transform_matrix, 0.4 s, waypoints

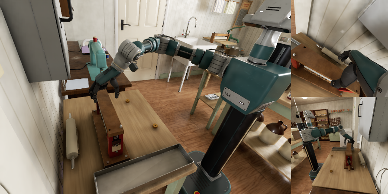R 665 -199 971, 0 0 -100, 100 0 0, 77, tips 15 1 124, 24 93 125, 6 93 125, -10 40 66, -21 39 60. Base. Camera 765 343 1339, -40 -74 -55, -90 42 10
matrix: 0.002 1.000 0.005 0.665 1.000 -0.002 0.004 -0.199 0.004 0.005 -1.000 0.971; gripper: 0.077; thumb: 0.015 0.001 0.124; index: 0.024 0.093 0.125; middle: 0.006 0.093 0.125; ring: -0.010 0.040 0.066; little: -0.021 0.039 0.060
base: 0.000 0.000 0.000

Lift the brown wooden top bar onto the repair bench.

matrix: 0.002 1.000 0.005 0.665 1.000 -0.002 0.004 -0.199 0.004 0.005 -1.000 0.931; gripper: 0.061; thumb: 0.015 0.009 0.124; index: 0.024 0.083 0.125; middle: 0.006 0.086 0.125; ring: -0.010 0.040 0.065; little: -0.021 0.039 0.059
